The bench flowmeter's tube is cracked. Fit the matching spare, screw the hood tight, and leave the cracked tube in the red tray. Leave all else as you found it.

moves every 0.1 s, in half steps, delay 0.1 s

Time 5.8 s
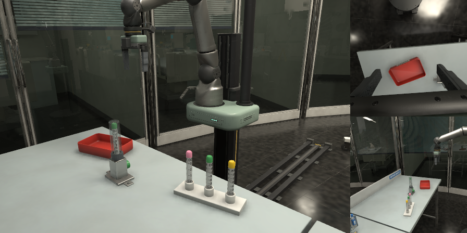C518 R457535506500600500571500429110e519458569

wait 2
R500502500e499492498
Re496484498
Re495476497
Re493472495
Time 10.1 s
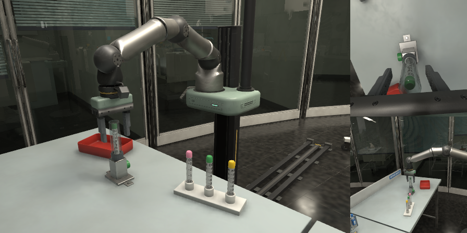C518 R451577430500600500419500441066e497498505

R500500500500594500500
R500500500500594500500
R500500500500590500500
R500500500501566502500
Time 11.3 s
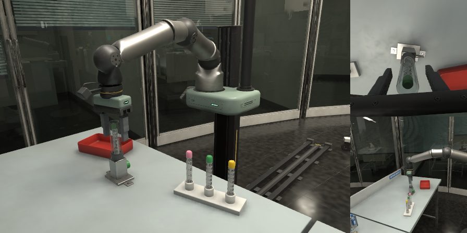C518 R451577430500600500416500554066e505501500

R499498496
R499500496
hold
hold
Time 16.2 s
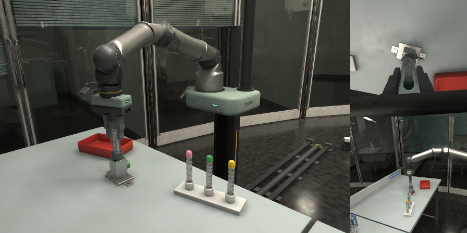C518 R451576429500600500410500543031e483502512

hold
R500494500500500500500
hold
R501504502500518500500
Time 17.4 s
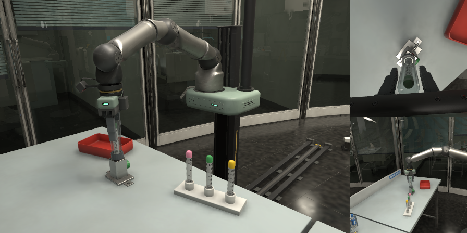C518 R451576429500600500515500599042e487500511

R500500500500606500500
R500500500500608500500
R500500500500608500500
R500502500502608499500
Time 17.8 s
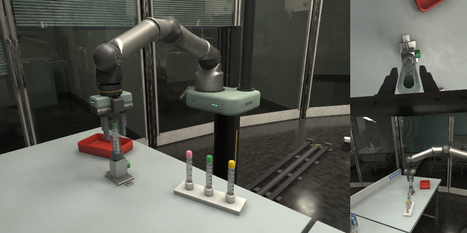C518 R451576429500600499583500556042e490499509

R500502500502608499500
R500502500500608500500
R500500500500608500500
R500500500500608500500
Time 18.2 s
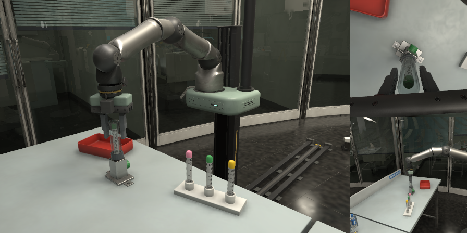C518 R451576429500600500597500477042e492499507

R502502499500608500500
R501500502500608500500
R498502501500608500500
R500502500500608500500
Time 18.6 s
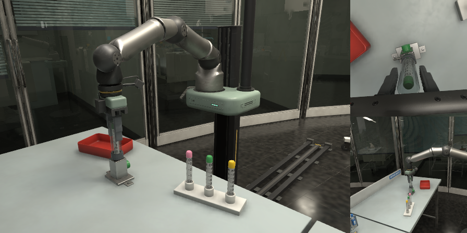C518 R451576429500600500548500412042e495498506

R500502500500608500500
R500500500500608500500
R500500500500608500500
R500500500500608500500
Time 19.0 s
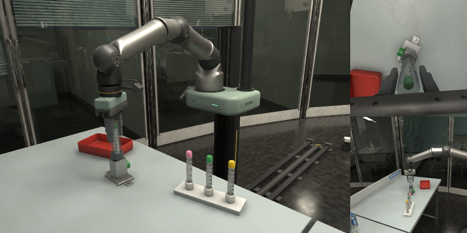C518 R451577429500600500468500405042e498499504

R500500500500608500500
R500502500500608500500
R500502500500608500500
R500500500500608500500
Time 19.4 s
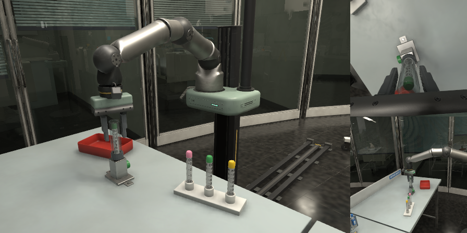C518 R451577429500600500408500460042e501500503

R500500500500608500500
R500500500500600500500
R498502501501586502500
R500502500501560502500e513510490
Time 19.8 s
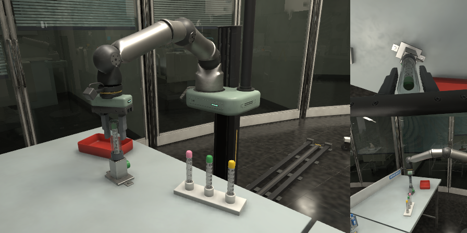C518 R450577429500600500407500537042e503501501

R502500499500528500500
hold
hold
hold
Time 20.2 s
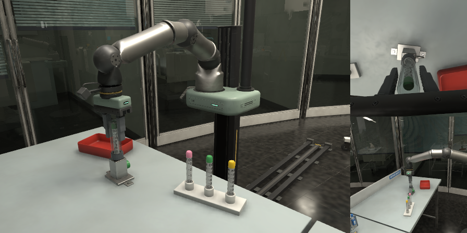C518 R451577429500600500416500555042e505502500

R500500500500498500479
hold
hold
hold
R500500500500484500500
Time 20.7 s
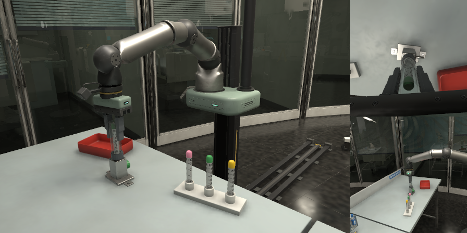C518 R451577429500600500416500554031e505502500

R500500500500452500500
R500500500500424500500
R500500500500404500500
R500500500500394500500
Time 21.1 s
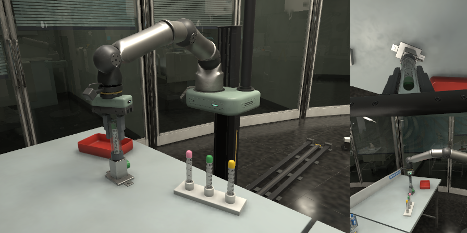C518 R451577429500600500403500524031e504501501

R500500500500392500500
R500500500500392500500
R500500500502392499500
R500500500502392499500
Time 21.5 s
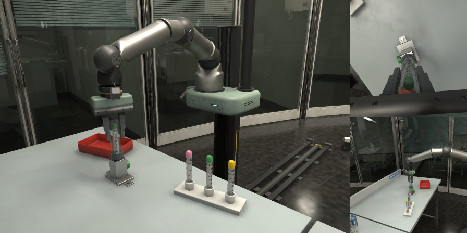C518 R451577429500600500416500445031e501500502

R500500500500392500500
R500500500500392500500
R500500500502392499500
R500500500500392500500
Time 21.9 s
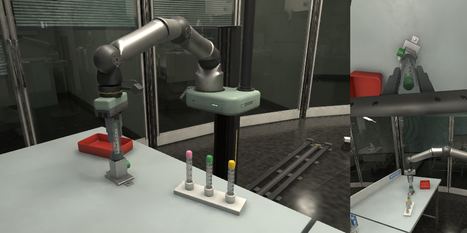C518 R451577429500600500484500401031e498499504

R500500500500392500500
R500500500500390500500
R500500500500392500500
R500500500500392500500
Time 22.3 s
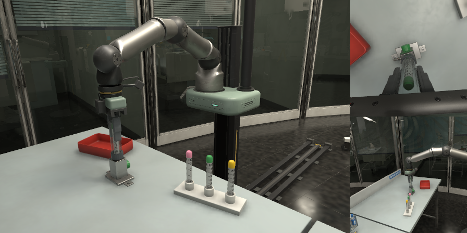C518 R451577429500600500563500422031e495499506

R500498500500392500500
R500498500500392500500
R500498500500392500500
R500498500500392500500
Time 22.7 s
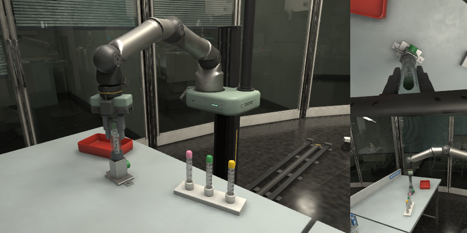C518 R451577429500600500600500494031e492499507

R500498500500392500500
R502498499500392500500
R502498499500392500500
R500496500500392500500
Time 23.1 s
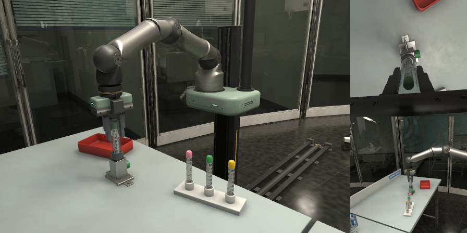C518 R451577429500600500572500569031e490499509

R500496500500392500500
R500496500500390500500
R502496499500390500500
R502494499500392500500
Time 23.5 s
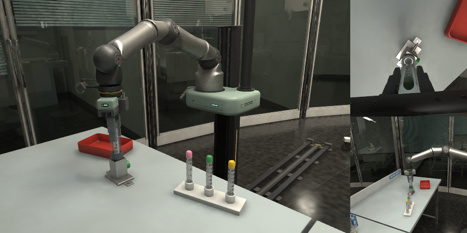C518 R451577429500600500497500600031e487500510

R502494499500392500500
R502494499500400500500
R502494499500412500500
R502494499500438500500
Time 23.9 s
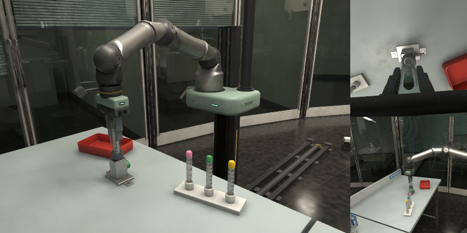C518 R451576429500600500426500567031e484501512

R502494499500472500500
hold
hold
R502494499500502500511
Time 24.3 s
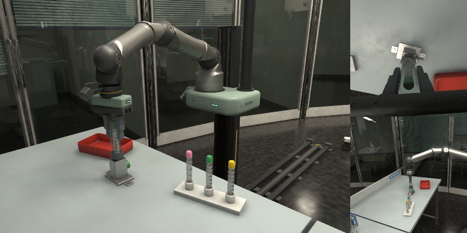C518 R451576429500600500410500543031e484501512

hold
hold
hold
R498502501500506500500
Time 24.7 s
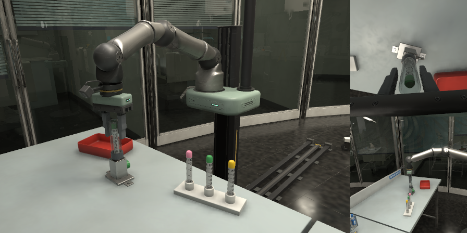C518 R451575429500600500410500544042e484501512

R500500500500532500500
R500500500500562500500
R500502500500586500500
R500502500500602500500
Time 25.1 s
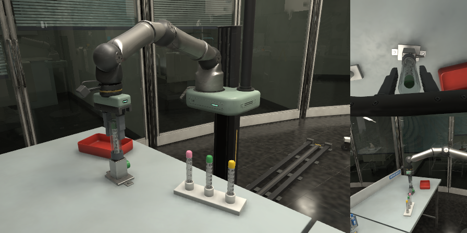C518 R451576429500600500424500564042e485501512

R500500500500608500500
R500500500500608500500
R500500503500608500500
R498500501500608500500
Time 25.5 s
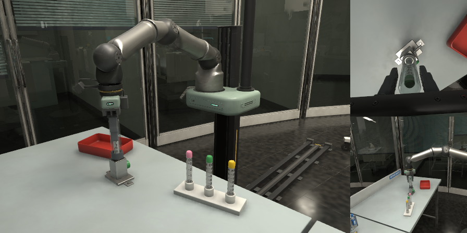C518 R451576429500600500493500600042e487500510

R500500500500608500500
R502500499500608500500
R500500500500608500500
R500500500500608500500
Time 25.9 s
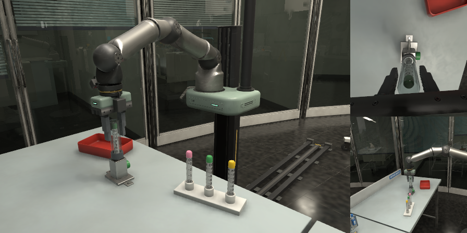C518 R451576429500600500569500572042e490499509

R500502500500608500500
R500502500500608500500
R500500500500606500500
R500500500500606500500
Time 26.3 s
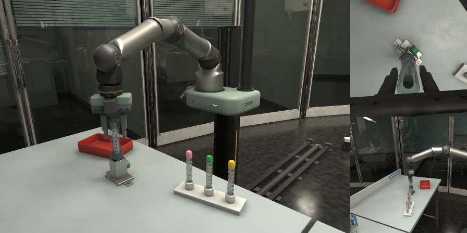C518 R451576429500600500600500497042e493499507

R501500502500608500500
R500502500500608500500
R500500500500608500500
R500502500500608500500
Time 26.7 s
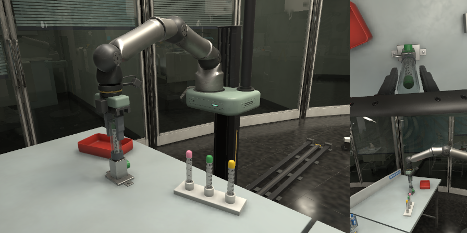C518 R451576429500600500566500425042e495499506

R500500500500608500500
R500500500500608500500
R500500500500606500500
R500502500500608500500
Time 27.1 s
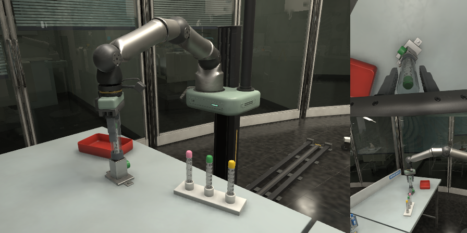C518 R451576429500600500488500401042e498499504

R500500500500608500500
R500500500500608500500
R500500500500608500500
R498502501500608500500
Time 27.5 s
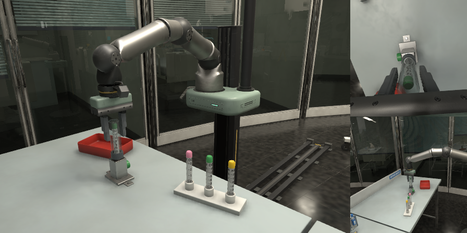C518 R451576429500600500419500441042e501500503

R498502501501606502500
R500500500501604502500
R502500499500594500500
R500500500500578500500
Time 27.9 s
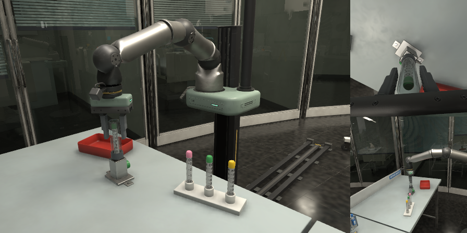C518 R451576429500600500402500519042e503501501

R500500500500544500500
R500500500500514500500
hold
hold
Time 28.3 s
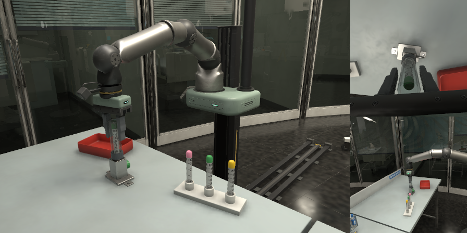C518 R451576429500600500416500554042e504502500

R500500500500498500479
hold
hold
hold
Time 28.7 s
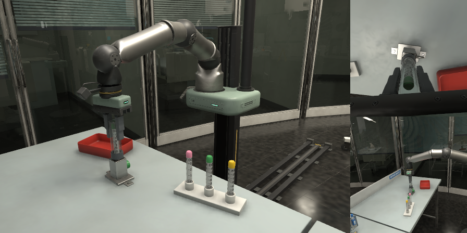C518 R451577429500600500415500553031e504502501

R500500500498496501500
R500500500500468500500
R500500500500436500500
R500500500500412500500
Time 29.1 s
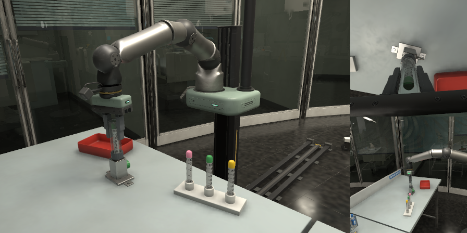C518 R451577429500600500407500538031e504502501

R500500500500398500500
R500500500500394500500
R500500500500392500500
R500500500500392500500
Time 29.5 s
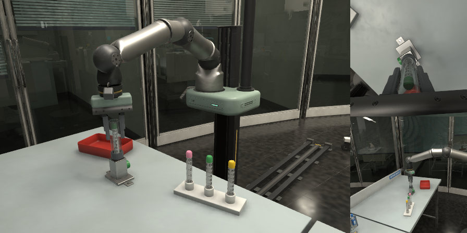C518 R451576429500600500407500462031e502500502

R500500500500392500500
R500500500499392498500
R500500500499392498500
R500500500500392500500
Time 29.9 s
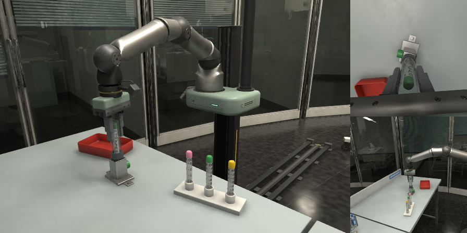C518 R451576429500600500465500406031e499499504

R500500500500392500500
R500500500499392498500
R500500500502392499500
R500498500502392499500
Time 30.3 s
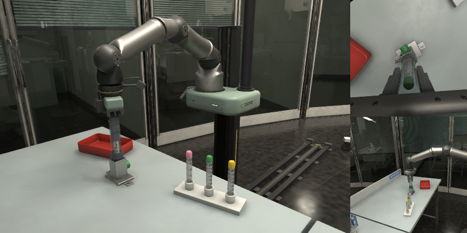C518 R451576429500600500546500411031e496498505

R500498500502392499500
R502498499502392499500
R502498499502392499500
R502498499502392499500
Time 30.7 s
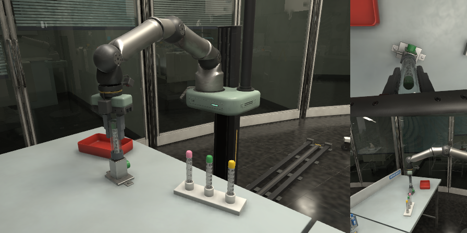C518 R451576429500600500597500474031e493498507

R500498500502392499500
R502498499502392499500
R502498499500392500500
R502498499500392500500
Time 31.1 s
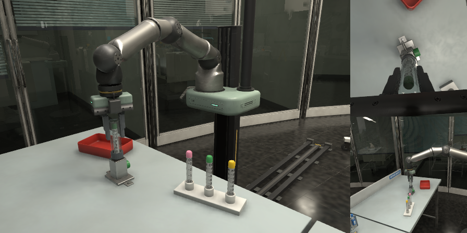C518 R451576429500600499584500554031e490499509

R502496499500392500500
R502496499500392500500
R502496499500392500500
R502496499500392500500
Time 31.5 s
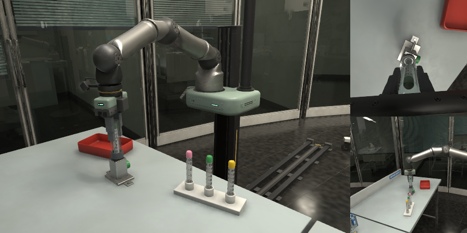C518 R451576429500600500518500598031e487499510

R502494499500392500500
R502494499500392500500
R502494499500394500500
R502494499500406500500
